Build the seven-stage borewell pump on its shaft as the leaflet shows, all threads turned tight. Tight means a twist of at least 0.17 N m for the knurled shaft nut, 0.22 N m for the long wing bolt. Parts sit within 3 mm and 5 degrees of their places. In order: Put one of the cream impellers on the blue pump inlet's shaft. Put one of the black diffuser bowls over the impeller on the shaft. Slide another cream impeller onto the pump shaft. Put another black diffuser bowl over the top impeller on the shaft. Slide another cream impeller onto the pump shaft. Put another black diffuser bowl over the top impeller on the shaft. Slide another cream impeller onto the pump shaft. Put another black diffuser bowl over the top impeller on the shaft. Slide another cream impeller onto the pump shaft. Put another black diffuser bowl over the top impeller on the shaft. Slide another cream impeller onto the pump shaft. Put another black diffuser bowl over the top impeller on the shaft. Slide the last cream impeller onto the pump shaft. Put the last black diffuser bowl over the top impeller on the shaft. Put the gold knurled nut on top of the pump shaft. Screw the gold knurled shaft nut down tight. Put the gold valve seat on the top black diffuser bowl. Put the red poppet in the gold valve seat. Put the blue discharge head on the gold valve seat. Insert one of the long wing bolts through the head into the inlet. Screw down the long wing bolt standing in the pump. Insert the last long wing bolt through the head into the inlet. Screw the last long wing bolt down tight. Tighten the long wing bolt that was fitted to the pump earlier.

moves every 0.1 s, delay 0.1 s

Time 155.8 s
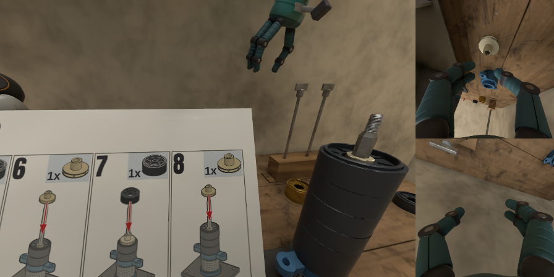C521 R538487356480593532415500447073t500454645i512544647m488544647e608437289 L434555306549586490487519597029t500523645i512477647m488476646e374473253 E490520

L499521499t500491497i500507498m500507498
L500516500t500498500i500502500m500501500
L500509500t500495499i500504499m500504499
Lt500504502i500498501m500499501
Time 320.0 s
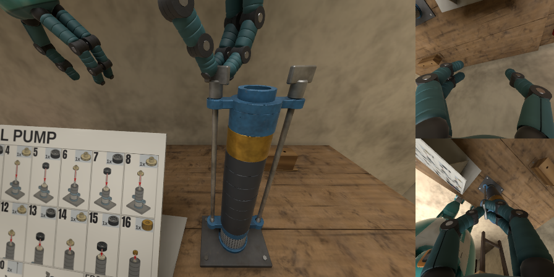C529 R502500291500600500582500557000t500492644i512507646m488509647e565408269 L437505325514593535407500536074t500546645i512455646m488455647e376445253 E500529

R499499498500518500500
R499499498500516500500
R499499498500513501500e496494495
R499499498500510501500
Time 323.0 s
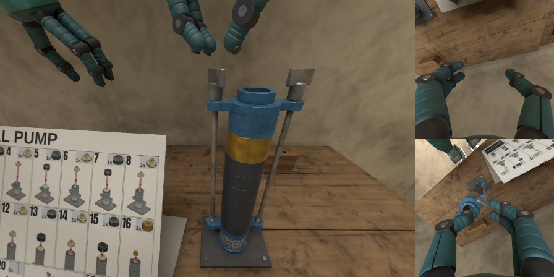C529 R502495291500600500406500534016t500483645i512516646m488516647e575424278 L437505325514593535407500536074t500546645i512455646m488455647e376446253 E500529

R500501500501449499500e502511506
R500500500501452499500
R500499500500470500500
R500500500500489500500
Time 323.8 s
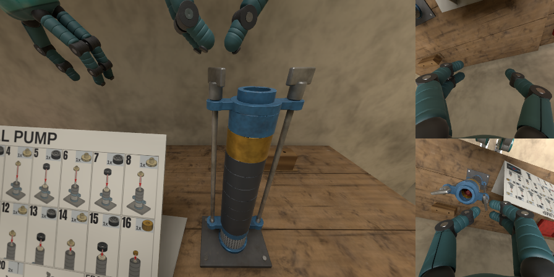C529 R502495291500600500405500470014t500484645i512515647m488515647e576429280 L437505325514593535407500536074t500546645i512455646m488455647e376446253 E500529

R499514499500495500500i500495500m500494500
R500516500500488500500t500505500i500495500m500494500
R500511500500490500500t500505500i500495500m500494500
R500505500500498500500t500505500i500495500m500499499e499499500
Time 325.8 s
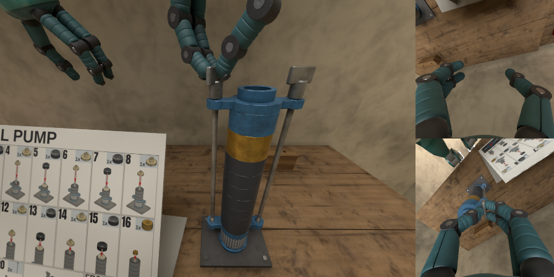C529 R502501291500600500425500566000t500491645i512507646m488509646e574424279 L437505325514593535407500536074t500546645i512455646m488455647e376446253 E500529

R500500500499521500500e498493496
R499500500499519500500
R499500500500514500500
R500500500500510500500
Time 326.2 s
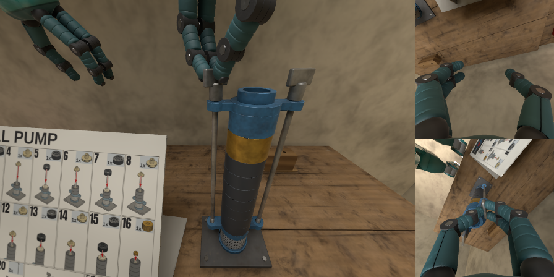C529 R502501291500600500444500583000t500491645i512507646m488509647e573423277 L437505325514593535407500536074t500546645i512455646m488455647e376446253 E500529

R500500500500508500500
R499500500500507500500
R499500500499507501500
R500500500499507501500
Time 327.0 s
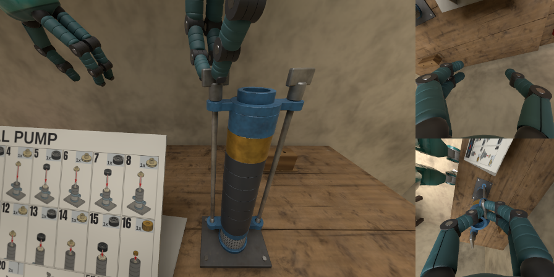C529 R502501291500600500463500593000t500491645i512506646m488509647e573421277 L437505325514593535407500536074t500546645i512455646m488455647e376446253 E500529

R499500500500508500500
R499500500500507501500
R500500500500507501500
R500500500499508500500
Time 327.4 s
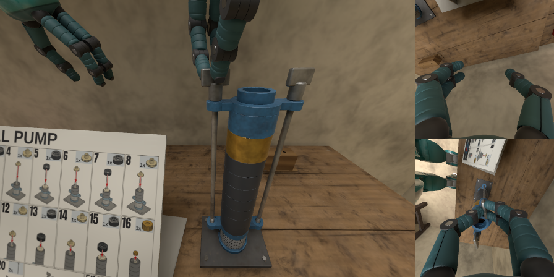C529 R502501291500600501474499597000t500491645i512506646m488509647e573421276 L437505325514593535407500536074t500546645i512455646m488455647e376446253 E500529

R499500500499508500500
R499500500500507500500i500479488m500471484e498496498
R499500500500507501500
R499500500500508500500
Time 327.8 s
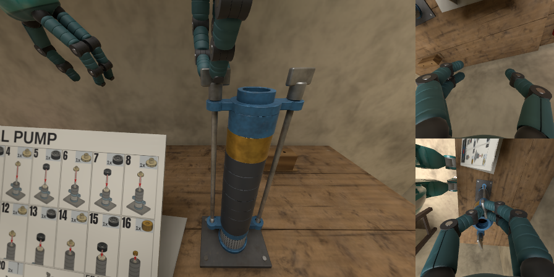C529 R502501291500600501485500599000t500491645i512506645m488510647e572419276 L437505325514593535407500536074t500546645i512455646m488455647e376446253 E500529

R500500500500500500500
hold
hold
hold
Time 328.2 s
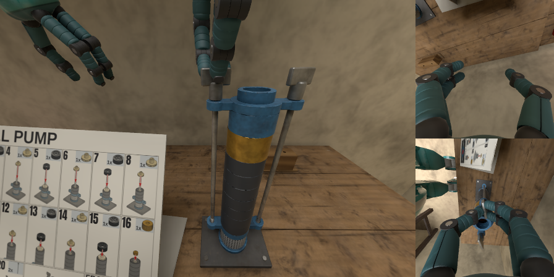C529 R502501291500600501484499599000t500491645i512506646m488509647e572419276 L437505325514593535407500536074t500546645i512455646m488455647e376446253 E500529

hold
R499500500500506500500
R499500500500511500500
R500500500499513501500
R500500500499513501500
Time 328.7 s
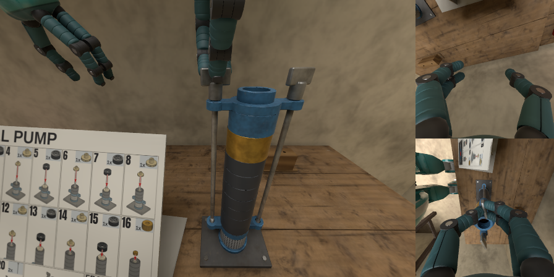C529 R502501291500600501497499600000t500491645i512506645m488510647e572419275 L437505325514593535407500536074t500546645i512455646m488455647e376446253 E500529

R499500500500510500500
R499500500500507500500i500480489m500470483
R499500500499506500500
R500500500499506501500
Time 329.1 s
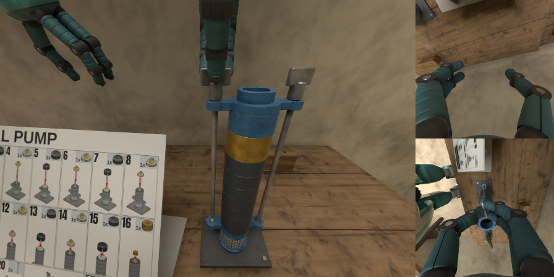C529 R502501291501600501508499600000t500491645i512506645m488510647e571418275 L437505325514593535407500536074t500546645i512455646m488455647e376446253 E500529

R500500500500505501500
R499500500500505500500
R499500500500505500500
R499500500500506500500
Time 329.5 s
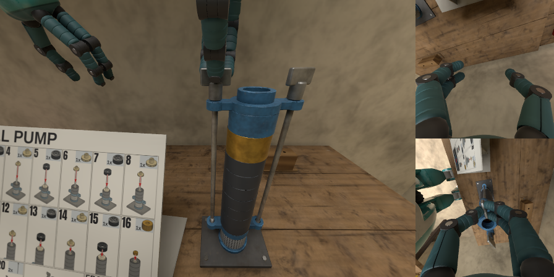C529 R502501291501600501514499599000t500491645i512506645m488510647e571418275 L437505325514593535407500536074t500546645i512455646m488455647e376446253 E500529

R499500500499506501500
R499500500499505501500e499497498
R499500500500505500500
R499500500500506500500
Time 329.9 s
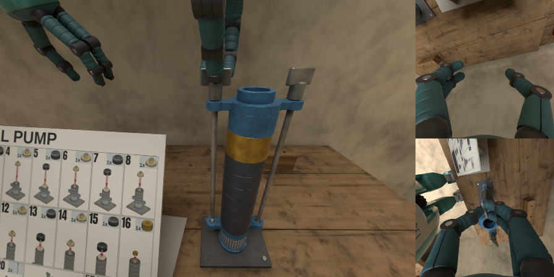C529 R502501291501600501521499598000t500491645i512505645m488511647e570416274 L437505325514593535407500536074t500546645i512455646m488455647e376446253 E500529

R499500500500506501500
R499500500500505501500
R499500500499505501500i500481490m500468482
R499500500499506500500
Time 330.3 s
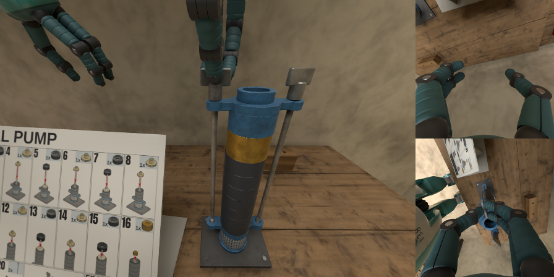C529 R502501291500600501526499597000t500491645i512505645m488511647e570416274 L437505325514593535407500536074t500546645i512455646m488455647e376446253 E500529

R499500500500506500500
R500500500500500500500
hold
hold
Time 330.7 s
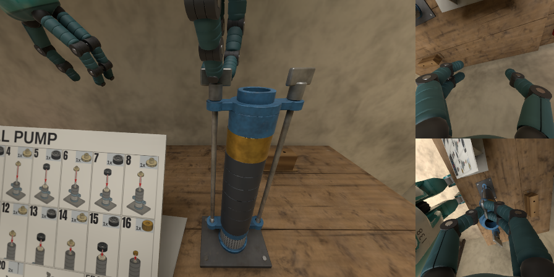C529 R502501291501600501528499596000t500491645i512506646m488510647e570416274 L437505325514593535407500536074t500546645i512455646m488455647e376446253 E500529

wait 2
Rt500526484i500484492m500473486
R500499500t500512494i500493497m500488495
Rt500499500i500501500m500501500
Rt500498500i500502500m500502500
Rt500498500i500503500m500503500
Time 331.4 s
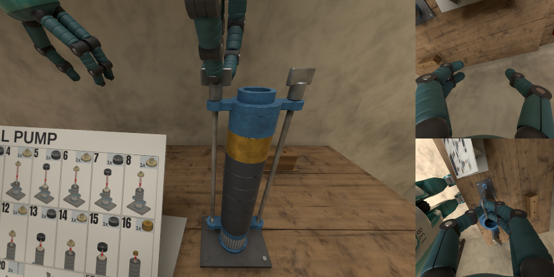C529 R502501291501600501528499596004t500489645i512507646m488513647e570416274 L437505325514593535407500536074t500546645i512455646m488455647e376446253 E500529

R500498500t500497500i500504500m500503500
R500492500t500495500i500507500m500504499
R500485500500499500500m500502499
R503482500500496500500i500505500
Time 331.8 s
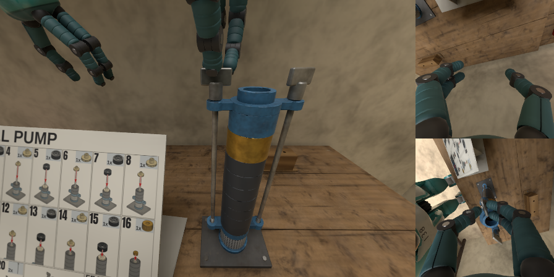C529 R502497291501600501528499596013t500484645i512513646m488516647e571415273 L437505325514593535407500536074t500546645i512455646m488455647e376446253 E500529

R507483500500492500500
R513487500500488500500
R518491500500485500500
R521496500500483500500
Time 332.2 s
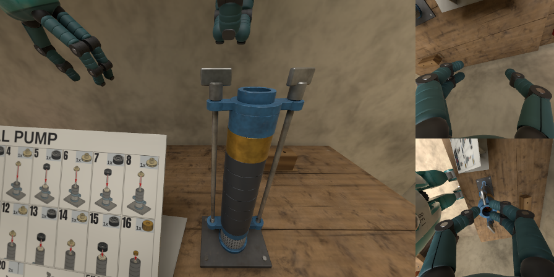C529 R507491291500600501511499599016t500483645i512516646m488516646e578415271 L437505325514593535407500536074t500546645i512455646m488455647e376446253 E500529

R521498500500482500500e521502494
R521499501500483500500
R521500501500483500500
R522501501500483500500
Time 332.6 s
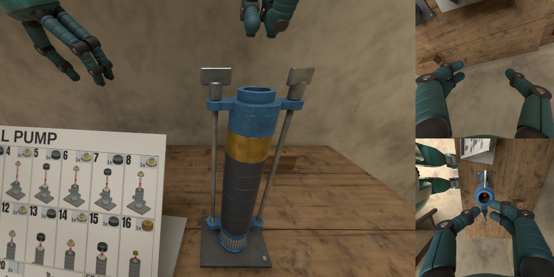C529 R517491291500600500484500599016t500483645i512516646m488516646e587417269 L437505325514593535407500536074t500546645i512455646m488455647e376446253 E500529

R521503500500483500500
R517508500500487500500
R512512500500491500500
R506508500
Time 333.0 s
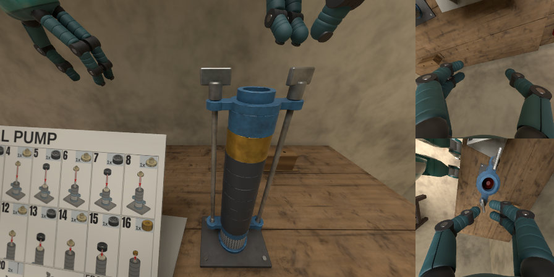C529 R524493291499600500466500594016t500483645i512516646m488516646e594420267 L437505325514593535407500536074t500546645i512455646m488455647e376446253 E500529

R502502500500499499500
R500500500
R499500500500500500500
R499501500t500504500i500497500m500496500
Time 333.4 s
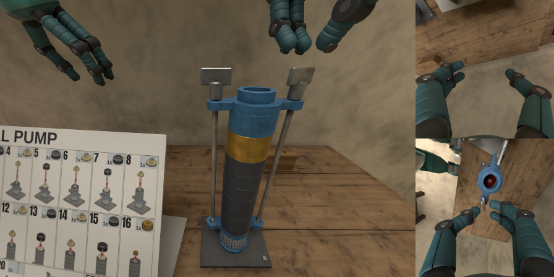C529 R525494291500600500464500593016t500483645i512516646m488516646e595421268 L437505325514593535407500536074t500546645i512455646m488455647e376446253 E500529

R499504499500501500500i500496500m500495500
R499508498t500504500
R499513499500498500500t500504500i500496500m500495500
R500516500500494500500t500504500i500496500m500495500
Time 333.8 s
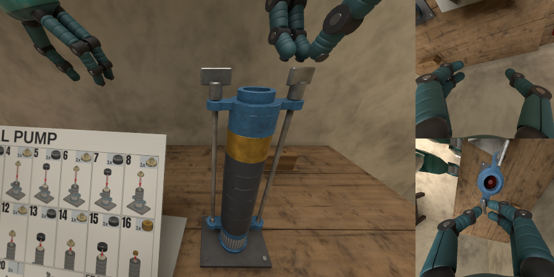C529 R524497291500600500464500593008t500487645i512512646m488512646e595421268 L437505325514593535407500536074t500546645i512455646m488455647e376446253 E500529

R500512500t500504500i500496500m500495500
R500505500500501500500t500499500i500496500m500499500
R500502500500515500500t500501499i500501500m500499499e498495498
R500502500499529500500t500513494i500492497m500490496
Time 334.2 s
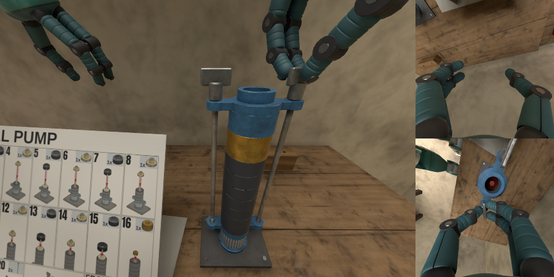C529 R524501291500600500463500593004t500488646i512509647m488509647e594424270 L437505325514593535407500536074t500546645i512455646m488455647e376446253 E500529

R500500500499533500500t500525486i500483491m500480490
R501500500500531500500t500532480i500477487m500472485
R501500500500528500500t500531480i500479488m500471484e496492496
R500500500499526500500
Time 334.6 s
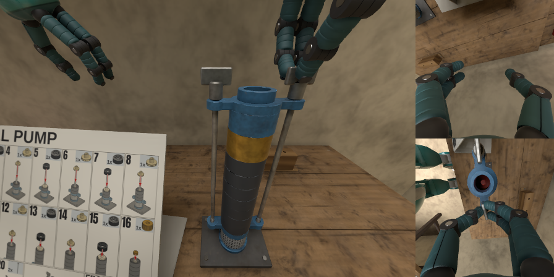C529 R525501291500600500509500600000t500491645i512506645m488510647e593421269 L437505325514593535407500536074t500546645i512455646m488455647e376446253 E500529

R500500500499523500500
R501500500500521501500
R501500500500515501500
R500500499500510500500
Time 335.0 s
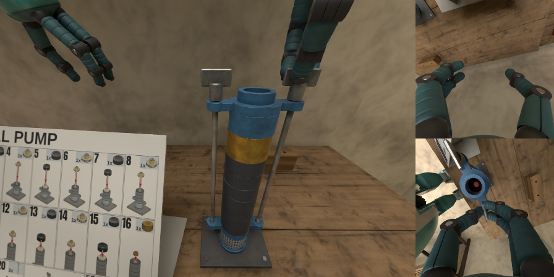C529 R525501291499600500543500590000t500491645i512506645m488510647e592419267 L437505325514593535407500536074t500546645i512455646m488455647e376446253 E500529

R500500499500507500500
R500500499499507500500
R501500499499507500500
R501500499500507500500
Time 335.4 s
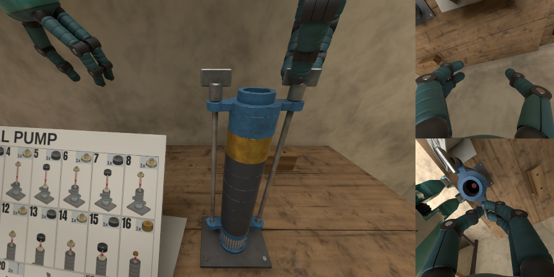C529 R525501291500600500552500585000t500491645i512506645m488510647e592418267 L437505325514593535407500536074t500546645i512455646m488455647e376446253 E500529

R500500499500507500500
R500500499499507500500
R500500499499507500500e497495498
R500500499500507500500
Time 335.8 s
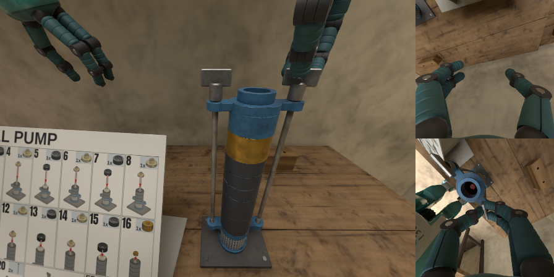C529 R525501291500600500561500579000t500491645i512506645m488510647e591417267 L437505325514593535407500536074t500546645i512455646m488455647e376446253 E500529

R500500499500507500500
R501499499500507501500
R500500499500508501500
R500500499500508500500t500529481i500480489m500470483
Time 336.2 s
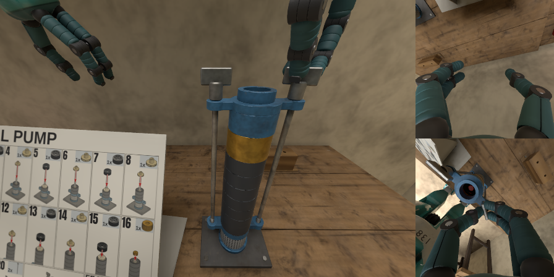C529 R525501291500600500569500572000t500491645i512506645m488510647e591416266 L437505325514593535407500536074t500546645i512455646m488455647e376446253 E500529

R500500499499507500500
R500500499499507500500
R500500499500507500500
R500500498500507501500
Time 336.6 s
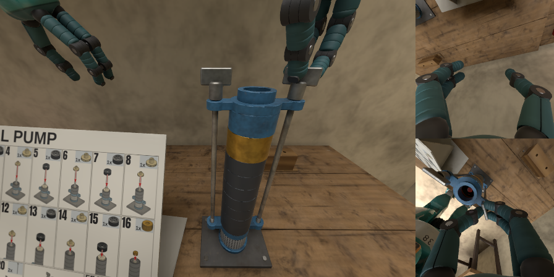C529 R525501291500600500576500565000t500491645i512506645m488510647e590415266 L437505325514593535407500536074t500546645i512455646m488455647e376446253 E500529

R500500498499507501500
R500500498499508500500
R500500498500508500500
R500500498500507500500
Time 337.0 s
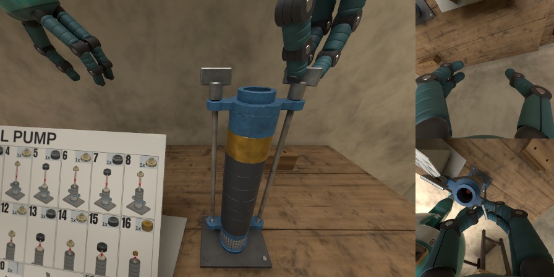C529 R525501291500600500582500557000t500491645i512506645m488510647e590415266 L437505325514593535407500536074t500546645i512455646m488455647e376446253 E500529

R500499498499507500500
R500500498499508501500
R500500498500508501500
R500499498500507500500
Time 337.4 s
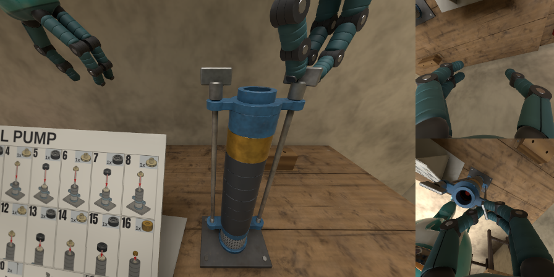C529 R525501291499600500588500547000t500491645i512506645m488510647e590414265 L437505325514593535407500536074t500546645i512455646m488455647e376446253 E500529

R500500498500507500500
R500500498499507500500
R500499498499507500500
R500500499500499500500
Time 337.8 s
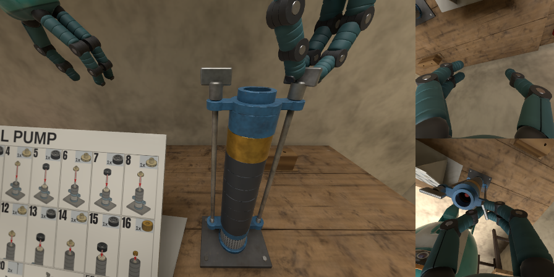C529 R525501291500600500592500540000t500491645i512506645m488510647e589414265 L437505325514593535407500536074t500546645i512455646m488455647e376446253 E500529

hold
hold
hold
hold
R500500499500506500500
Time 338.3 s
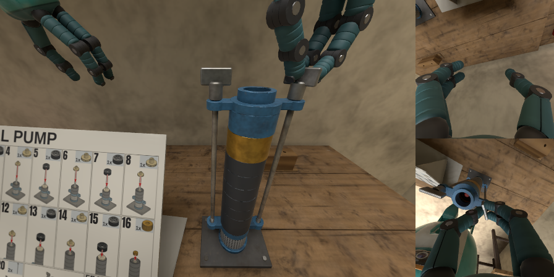C529 R525501291500600500591500542000t500491645i512506645m488510647e589414265 L437505325514593535407500536074t500546645i512455646m488455647e376446253 E500529

R500500499500511500500
R500500499500512501500
R500500499500513501500i500481490m500469482
R500500499500513500500
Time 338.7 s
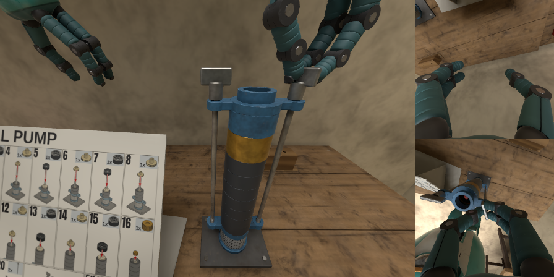C529 R525501291500600501597500526000t500491645i512505645m488510647e589413265 L437505325514593535407500536074t500546645i512455646m488455647e376446253 E500529

R500500499499513500500
R500500499499510500500
R500500499500506500500
R500500499500505501500
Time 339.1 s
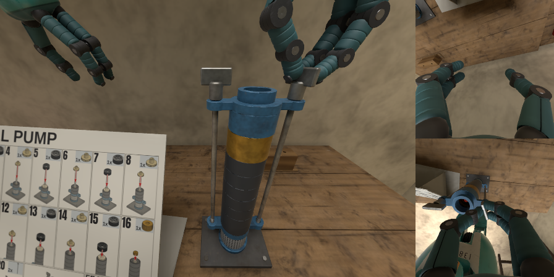C529 R525501291501600500599499513000t500491645i512505645m488511647e588412264 L437505325514593535407500536074t500546645i512455646m488455647e376446253 E500529

R500500499500505501500
R500500499500505500500
R500500499500505500500
R500500499500505500500
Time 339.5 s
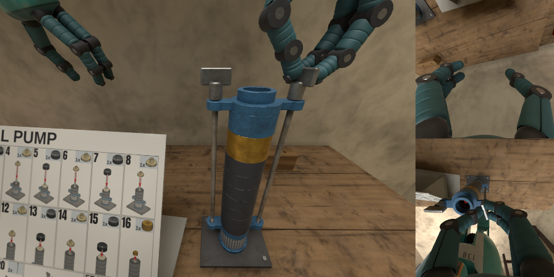C529 R525501291500600500600500506000t500491645i512505645m488511647e588412264 L437505325514593535407500536074t500546645i512455646m488455647e376446253 E500529

R500500499500505500500e497496498
R500500499500505500500
R499500499500505501500
R500500499499505501500
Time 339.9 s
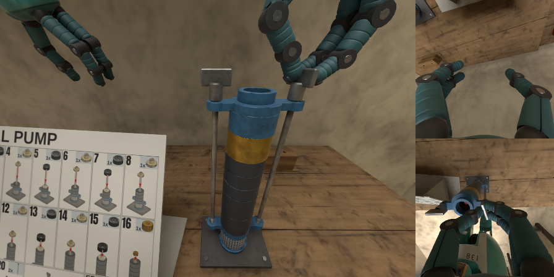C529 R525501291500600501600500500000t500491645i512505645m488511647e587411263 L437505325514593535407500536074t500546645i512455646m488455647e376446253 E500529

R500500499499505500500
R499500499500504500500
hold
Ri500482491m500468481
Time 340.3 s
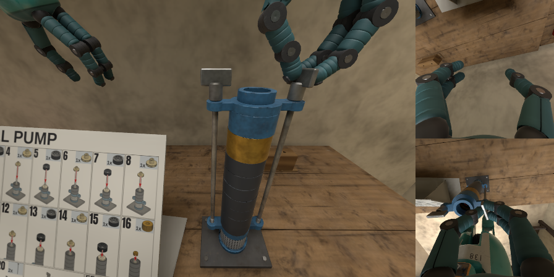C529 R525501291500600500600500496000t500491645i512505645m488511647e587411263 L437505325514593535407500536074t500546645i512455646m488455647e376446253 E500529

hold
Rt500523487i500487493m500475487
R500499499t500508497i500495498m500491497
Rt500499500i500501500m500501500
Rt500498500i500502500m500502500
R499499499t500497499i500503499m500503499
Rt500497499i500504499m500503499
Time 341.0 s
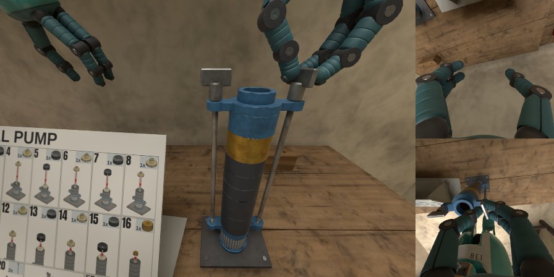C529 R525501291500600500600500495006t500488645i512508645m488514647e587411263 L437505325514593535407500536074t500546645i512455646m488455647e376446253 E500529

R500498500t500490500i500513501m500508499
R500492500
R500486500m500505500
R502483499m500501500
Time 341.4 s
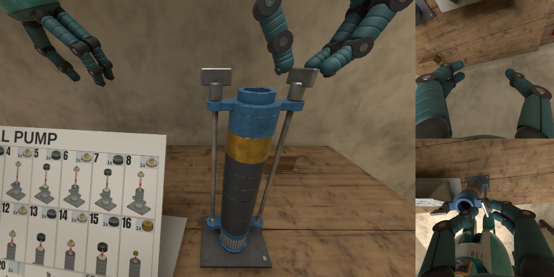C529 R525499291500600500600500495023t500479645i512518646m488521646e588410263 L437505325514593535407500536074t500546645i512455646m488455647e376446253 E500529

R506482500
R515479500
R524476500
R533474500e527499477
